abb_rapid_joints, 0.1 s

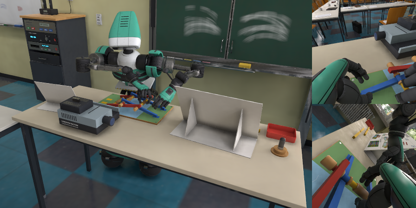R joints 114 3 -90 95 72 -48 14, 456 249 55, 25 11 -96, 12 98 15, 34, tips 15 22 124, 24 72 126, 6 71 125, -10 40 66, -21 40 59. L joints 144 96 -117 108 113 -57 14, 518 347 76, -5 -54 -84, -100 8 1, 28, tips 15 -25 124, 24 -68 125, 6 -68 125, -10 -40 66, -22 -39 60. Torso joints 111. Base. Camera 1822 748 715, -87 -27 -42, -30 95 2
T_ROB_R: MoveAbsJ [113.8,3.0,-89.8,94.8,72.5,-47.8,14.2], vmax, fine, tool0;
T_ROB_R: g_MoveTo 34.2;
T_ROB_R: Set_thumb [15.0,22.1,124.5];
T_ROB_R: Set_index [23.8,71.6,125.5];
T_ROB_R: Set_middle [6.3,71.0,125.1];
T_ROB_R: Set_ring [-9.9,40.0,66.0];
T_ROB_R: Set_little [-21.2,39.6,59.0];
T_ROB_L: MoveAbsJ [143.6,96.2,-117.3,107.9,113.4,-57.3,13.5], vmax, fine, tool0;
T_ROB_L: g_MoveTo 28.2;
T_ROB_L: Set_thumb [15.0,-25.0,124.1];
T_ROB_L: Set_index [23.9,-68.0,125.4];
T_ROB_L: Set_middle [5.9,-68.3,124.8];
T_ROB_L: Set_ring [-10.0,-40.4,65.8];
T_ROB_L: Set_little [-21.5,-39.2,59.5];
Set_torso [111.2];
Set_base [0.0,0.0,0.0];

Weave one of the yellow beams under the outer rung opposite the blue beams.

T_ROB_R: MoveAbsJ [114.0,3.1,-89.6,94.9,72.7,-48.0,14.1], vmax, fine, tool0;
T_ROB_R: g_MoveTo 34.7;
T_ROB_R: Set_thumb [14.8,21.8,124.5];
T_ROB_R: Set_index [23.8,72.1,125.4];
T_ROB_R: Set_middle [6.3,71.1,125.1];
T_ROB_R: Set_ring [-9.9,40.0,66.1];
T_ROB_R: Set_little [-20.9,39.6,59.4];
T_ROB_L: Set_thumb [15.2,-24.8,123.9];
T_ROB_L: Set_index [23.9,-67.9,125.4];
T_ROB_L: Set_middle [5.9,-68.2,124.8];
T_ROB_L: Set_ring [-10.0,-39.9,65.7];
T_ROB_L: Set_little [-21.4,-39.2,59.8];
Set_base [-0.1,-0.2,0.0];
